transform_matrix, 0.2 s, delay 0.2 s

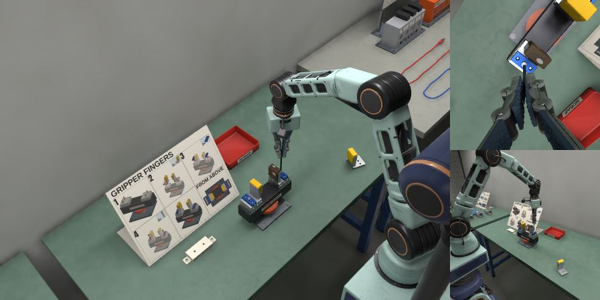R 538 -73 243, 1 1 -100, 58 81 1, 4. Base. Camera -176 749 1426, 53 -43 -73, -68 -73 -6
matrix: -0.813 0.582 0.005 0.538 0.582 0.813 0.007 -0.073 0.000 0.008 -1.000 0.243; gripper: 0.004
base: 0.000 0.000 0.000

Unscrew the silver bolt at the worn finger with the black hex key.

matrix: -0.040 0.999 -0.006 0.537 0.999 0.040 -0.005 -0.073 -0.004 -0.006 -1.000 0.247; gripper: 0.000
